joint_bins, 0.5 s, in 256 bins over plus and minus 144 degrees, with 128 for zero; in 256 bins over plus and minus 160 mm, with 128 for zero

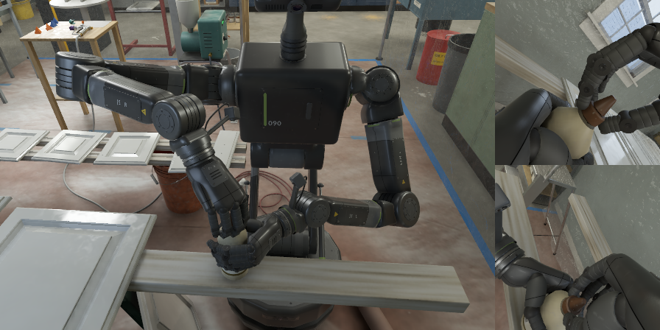R joints -50 130 73 115 98 -53 21, 473 -119 974, -1 0 -100, 71 71 0, 17, tips 15 30 124, 22 64 126, 4 61 125, -12 57 122, -28 60 109. L joints 42 14 -53 111 16 -30 109, 474 -154 921, 0 -100 -5, -100 0 0, 19, tips 15 -24 123, 21 -62 124, 4 -55 123, -12 -58 120, -27 -74 109. Torso joints 189. Camera 910 -33 1461, -78 -9 -62, -9 100 -3

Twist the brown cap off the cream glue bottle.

121 134 132 110 157 114 68 7 127 124 130 128 130 130 129 128 127 128 128 128 128 128 128 128 128 128 128 128 129 128 12 128 128 128 128 128 128 128 128 128 128 128 128 128 128 128 130
